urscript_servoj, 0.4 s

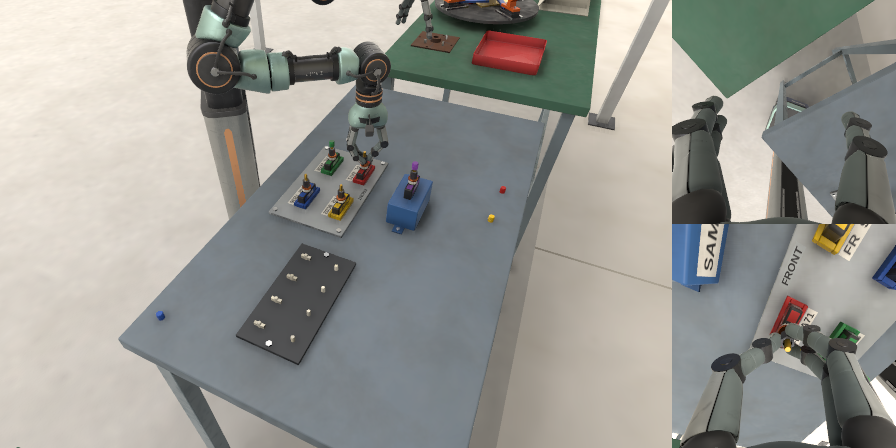R joints -38 6 126 4 -88 -167, 214 -255 889, 0 -1 -100, -99 17 -1, 2, tips 0 -10 145, 12 10 146, -12 8 146. L joints 19 4 93 4 -111 108, 509 259 994, 0 0 -100, 31 -95 0, 126, tips 0 75 145, 12 -74 147, -12 -74 147. Torso joints 885. Base. Camera -38 -1091 1512, 15 70 -70, 98 -21 0
servoj([-0.6603, 0.0973, 2.2009, 0.0688, -1.5328, -2.9153]) # right
rq_move(251) # right
set_thumb([0.000, -0.010, 0.145]) # right
set_index([0.012, 0.010, 0.146]) # right
set_middle([-0.012, 0.008, 0.146]) # right
servoj([0.3318, 0.0616, 1.6146, 0.0625, -1.9417, 1.8934]) # left
rq_move(0) # left
set_thumb([0.000, 0.075, 0.145]) # left
set_index([0.012, -0.074, 0.147]) # left
set_middle([-0.012, -0.074, 0.147]) # left
set_torso([0.885])
set_base([0.000, 0.000, 0.0000])

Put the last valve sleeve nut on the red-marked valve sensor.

servoj([-0.6594, 0.1141, 2.1985, 0.0817, -1.5397, -2.0068]) # right
rq_move(254) # right
set_thumb([0.000, 0.000, 0.141]) # right
set_index([0.012, 0.001, 0.142]) # right
set_middle([-0.012, 0.001, 0.143]) # right
set_base([0.000, 0.000, -0.0002])
